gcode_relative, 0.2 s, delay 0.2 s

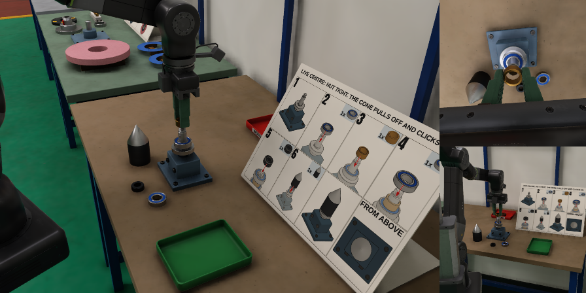R 445 -228 151, 0 0 -100, -39 -92 0, 26. Base. Camera -135 -875 595, 63 58 -51, 68 -74 0

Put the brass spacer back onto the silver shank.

G91 G1 X0.3 Y-0.1 Z-2.6 A0.0 B0.0 C0.0 S0.0
